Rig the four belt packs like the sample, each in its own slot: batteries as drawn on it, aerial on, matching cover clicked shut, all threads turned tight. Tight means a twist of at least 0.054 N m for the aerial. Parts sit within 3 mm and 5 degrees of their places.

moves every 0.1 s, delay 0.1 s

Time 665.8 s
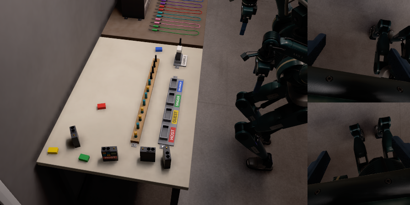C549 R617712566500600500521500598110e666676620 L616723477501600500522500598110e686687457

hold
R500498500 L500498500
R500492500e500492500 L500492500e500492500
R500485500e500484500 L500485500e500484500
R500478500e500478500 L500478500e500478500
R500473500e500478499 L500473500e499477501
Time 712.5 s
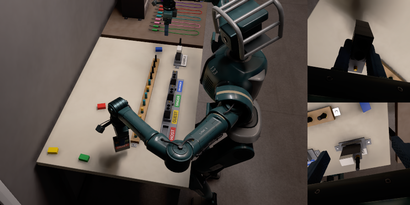C549 R524738601500600500518500598110e596700618 L476762427500600496454504589025e525705373

L556499532497464499500
L556500532498464498500
L556500532498464497500
L556500532498465497500
L553500531498467497500e487491515
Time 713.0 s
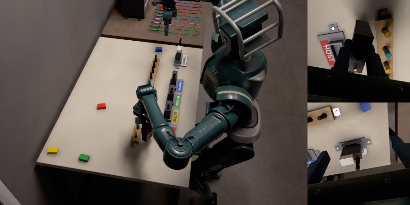C549 R524738601500600500518500598110e596700618 L502761442505600492414509549025e523703374

L541500524499474497500e489491515
L528500516499482498500
L514500508500490499500
hold
hold
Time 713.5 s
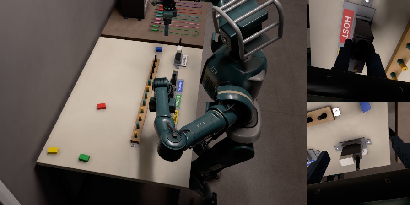C549 R524738601500600500518500598110e596700618 L517761450511599493402512517025e519700380

hold
hold
L501502500499500500500
L502504499
L501507499
L500508499
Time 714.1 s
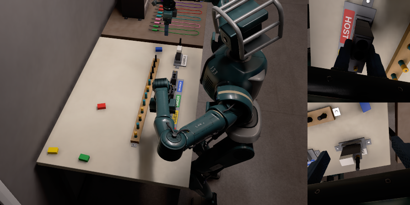C549 R524738601500600500518500598110e596700618 L518763450511599492402512517025e518701380

L500508500
L500506501
L498503503
L496501505
L497500504500500501500
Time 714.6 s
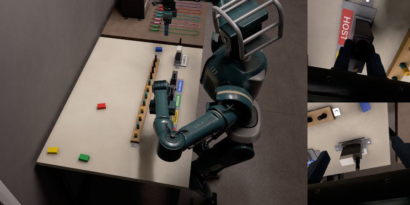C549 R524738601500600500518500598110e596700618 L517765451511599491402513517025e517702381

L499501503502500503500
L500503501504500505500
L501504500506499506500
L502505499506500507500
L503506498506500507500
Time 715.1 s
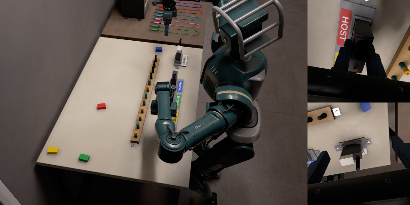C549 R524738601500600500518500598110e596700618 L518767450504600496402505517025e520703378

L502508499504500505500
L502508499
L501507500
L500504500
L500502500
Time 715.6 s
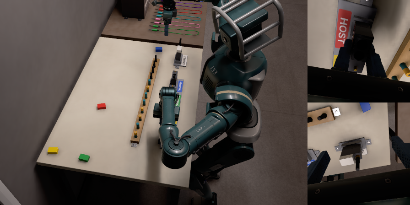C549 R524738601500600500518500598110e596700618 L519770450500600499402500517025e521705376

hold
hold
L500501500500500500510
hold
hold
hold
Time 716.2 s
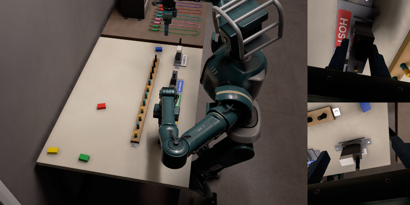C549 R524738601500600500518500598110e596700618 L519771450500600499402500517035e521705376

L500495500
L500488500
L500475500
L500460500e506480498
L489459497
L470474494
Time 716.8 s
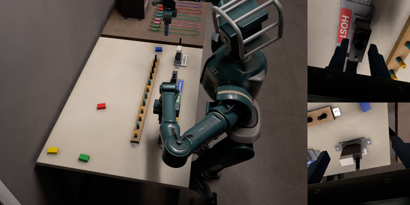C549 R524738601500600500518500598110e596700618 L518758450499600499402500518035e524699375

L455495491500500499494
L449512490
L450522490500500500500
L451526491
L459524492e493506506
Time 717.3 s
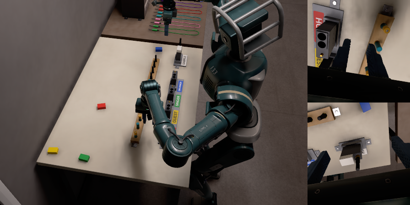C549 R524738601500600500518500598110e596700618 L498759446501600499402501517029e522702375

L471518494
L483509497
L493504499
hold
hold
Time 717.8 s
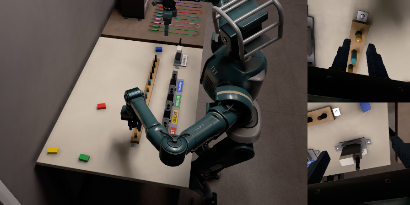C549 R524738601500600500518500598110e596700618 L484766443500600499402500518029e520704378

hold
hold
L500507501
L500515501
L500518500
L500515500501500500470
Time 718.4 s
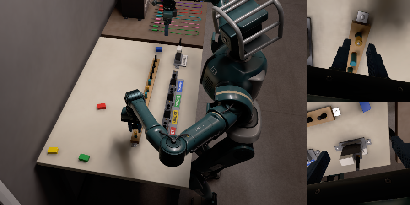C549 R524738601500600500518500598110e596700618 L484771443500600499402500517029e519706378

L500509500
L500505500
L500501500
hold
hold
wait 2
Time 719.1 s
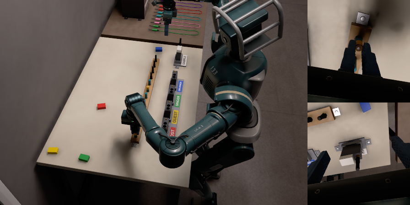C549 R524738601500600500518500598110e596700618 L485774443500600500402500517012e519707378

hold
hold
L501501500
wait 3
L500492500
L503481500
L513467501
L528460501
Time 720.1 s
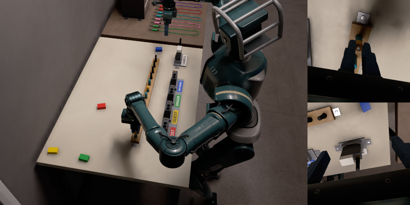C549 R524738601500600500518500598110e596700618 L486769443500600500402500517012e521705377

L541460502
L550466502e515486489
L554472502e514487491
L553477502e512488493
L541488502
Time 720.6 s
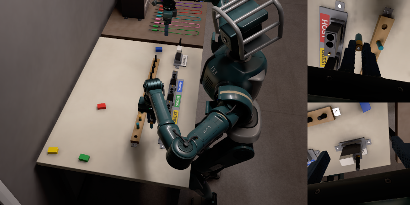C549 R524738601500600500518500598110e596700618 L508750444499600500402499517012e528698371

L526498501
L512502501500500499500
hold
L501500500
hold
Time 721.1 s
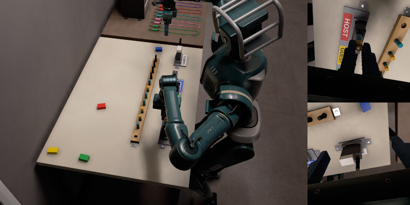C549 R524738601500600500518500598110e596700618 L518749445500600500402500518012e529698371

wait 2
L499502501
L499504501
L499506501
L500507501
L500508500
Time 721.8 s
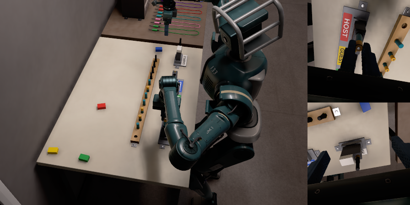C549 R524738601500600500518500598110e596700618 L518751445500600500402500518012e528699371

L500509500
L500512500
L500516500
L500518500
L500518500
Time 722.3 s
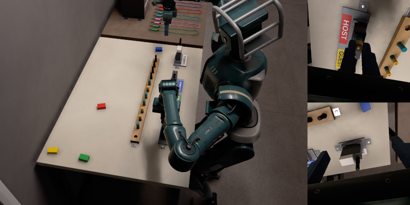C549 R524738601500600500518500598110e596700618 L518757445500600500402500517012e528702371

L500515500
L500510500
hold
hold
hold
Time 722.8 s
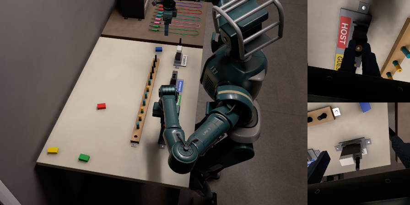C549 R524738601500600500518500598110e596700618 L518762445500600500402500518012e527703371

L500500500
hold
hold
hold
L500500500500500500510
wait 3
L500497500
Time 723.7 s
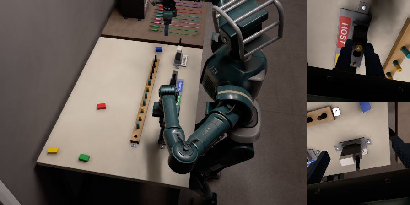C549 R524738601500600500518500598110e596700618 L518762445500600500402500518022e527703371

L500491500
L494486502500500500507
L479484507
L465490512
L455503515
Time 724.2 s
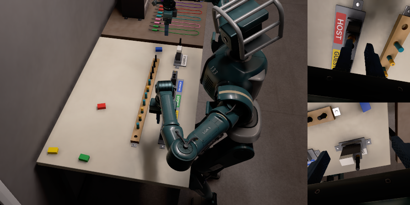C549 R524738601500600500518500598110e596700618 L510756448500600500402500518024e524701374

L453516516e478502523
L454523515e479504523
L459522513
L470516510
L483510506
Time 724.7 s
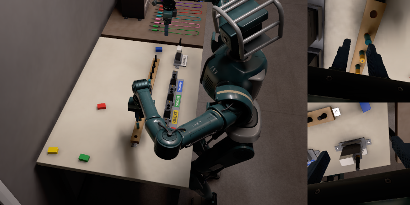C549 R524738601500600500518500598110e596700618 L489765455501600500402501518029e514703385

L493505502
hold
L500500500
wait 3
L499507500
L499514501
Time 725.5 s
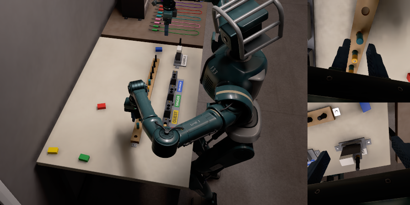C549 R524738601500600500518500598110e596700618 L487767455500600500402500518029e514704386

L499517501
L499515500500500500470
L500510500
hold
L500501500
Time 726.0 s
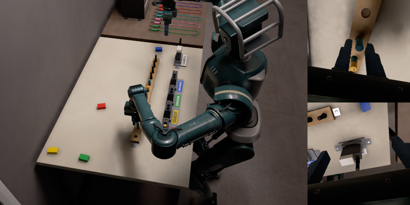C549 R524738601500600500518500598110e596700618 L487774456500600500402500518019e513707386

hold
hold
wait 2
L500491500
L502480499
L512465498
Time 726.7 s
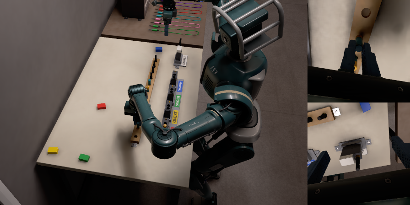C549 R524738601500600500518500598110e596700618 L487770456500600500402500518012e513706386

L526457495
L539457493e516479485
L548463491
L553469490
L552476489
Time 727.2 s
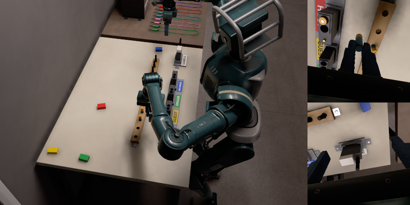C549 R524738601500600500518500598110e596700618 L507750452499600500402499518012e521697378

L540491492
L524504495
L511507498
hold
hold
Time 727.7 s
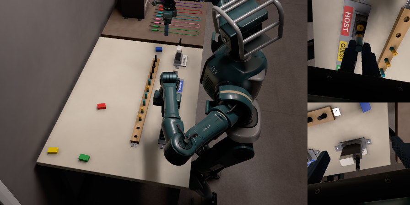C549 R524738601500600500518500598110e596700618 L519749449500600500402500518012e525697374

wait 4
L499500501
hold
hold
hold
L500502500500499500500
L500504500500497500500
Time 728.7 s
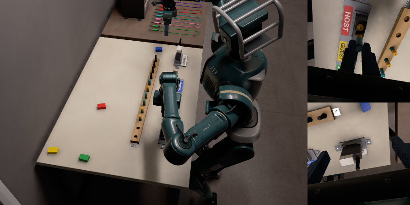C549 R524738601500600500518500598110e596700618 L518749449500600500402500518012e524697375

L500506500
L500507500
L500508500
L500509500
L500512500
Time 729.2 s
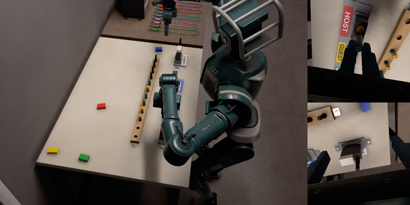C549 R524738601500600500518500598110e596700618 L518752449500600500401500515012e524698375

L500516500
L500518500e499504500
L500518500
L500514500
L500510500
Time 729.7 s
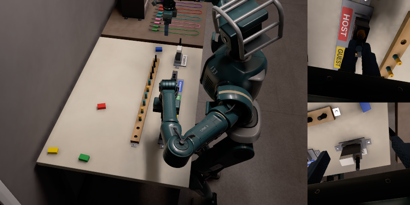C549 R524738601500600500518500598110e596700618 L519761449500600500401500515012e523702375

hold
hold
L500501500500500500510
hold
hold
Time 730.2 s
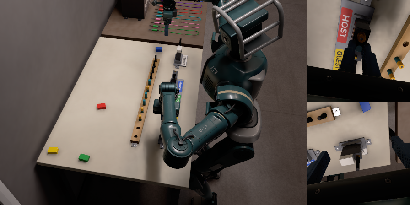C549 R524738601500600500518500598110e596700618 L518762449500600500401500515021e523702375

hold
L500499500
L500493500
L497485502500500500507
L484482510
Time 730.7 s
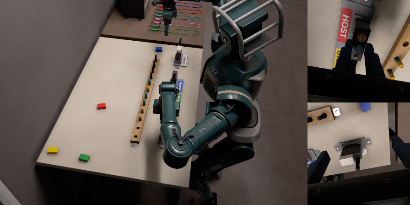C549 R524738601500600500518500598110e596700618 L518760449500600500401500515022e523701375

L469486519500501500500
L459500526
L455514528500501500500e475501532
L455521527500501501500e477504531
L459522525500501501500e480507529
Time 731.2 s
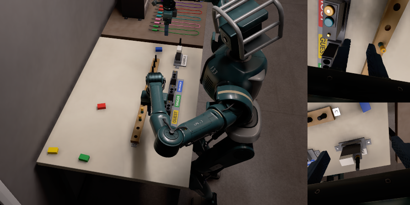C549 R524738601500600500518500598110e596700618 L503759459501600500401501516029e515700385

L469518520
L479513513500501501500
L490506506
hold
L499500500
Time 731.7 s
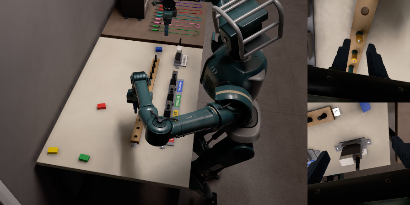C549 R524738601500600500518500598110e596700618 L489766468500600499402500518029e508703396

hold
hold
hold
L500508500
L500515500
L500517499
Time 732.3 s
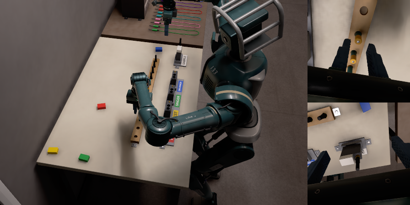C549 R524738601500600500518500598110e596700618 L489770468500600499402500518029e507704396

L500514500501500500470
L500509500
L500505500
hold
hold
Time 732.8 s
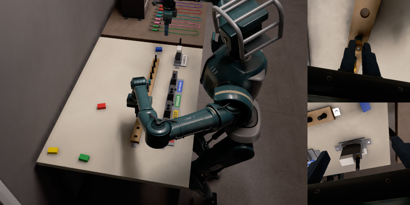C549 R524738601500600500518500598110e596700618 L489773468500600500402500518012e507706396

L500492500
L502481500
L514466502
L528459503
L542461505e506476498
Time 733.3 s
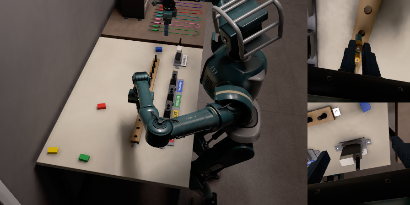C549 R524738601500600500518500598110e596700618 L494762469499600501402499518012e509701395

L551467506e505477501
L555472506e504479504
L553476506e502482507
L541487505e500487508
L527498503e499494507
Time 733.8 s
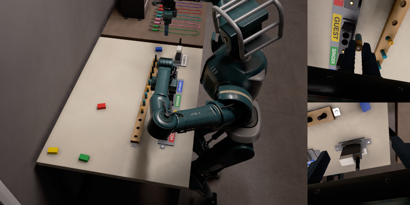C549 R524738601500600500518500598110e596700618 L519748471499600500402499518012e510691397

L513502502e499498504
hold
L500500500
hold
hold
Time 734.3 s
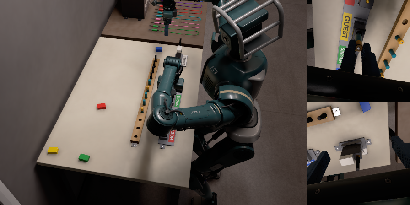C549 R524738601500600500518500598110e596700618 L522749472500600500402500518012e510690397

hold
L499502500
L499504500
L499506500
L499507500500501500500
L500508500
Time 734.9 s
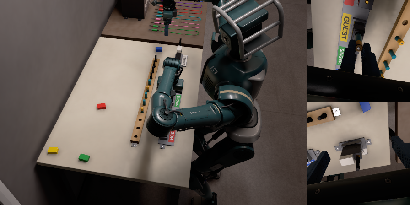C549 R524738601500600500518500598110e596700618 L522750472500600500402500518012e510692397

L500509500
L500513501
L500516501
L500518500
L500518499
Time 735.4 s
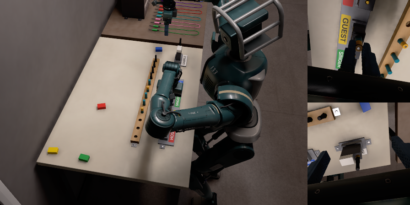C549 R524738601500600500518500598110e596700618 L522756472500600500402500519012e509694398

L500514500
L500509500
L500504500
hold
L500501500
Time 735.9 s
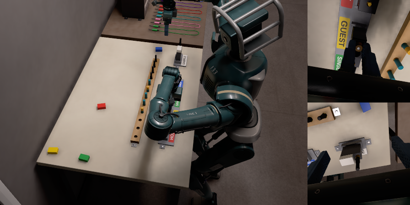C549 R524738601500600500518500598110e596700618 L522762472500600500402500518012e508697398

hold
L500501500500500499510
hold
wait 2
L500499500
L500492500
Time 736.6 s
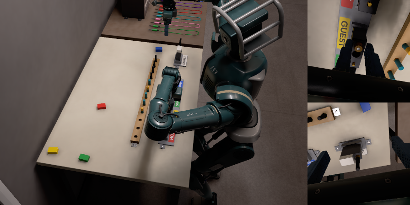C549 R524738601500600500518500598110e596700618 L522762472500600500402500518022e508698398

L497484502500500500507
L484482511e500487508
L470487521e495492518
L460500529
L456514531500499500500
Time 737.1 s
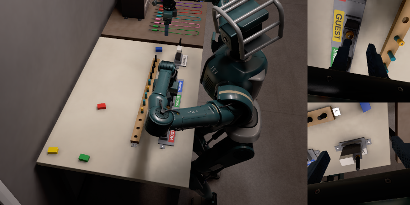C549 R524738601500600500518500598110e596700618 L514756477501600500402501518029e506695404

L456522530
L460523528500500501500
L469519522
L480513514
L490507506
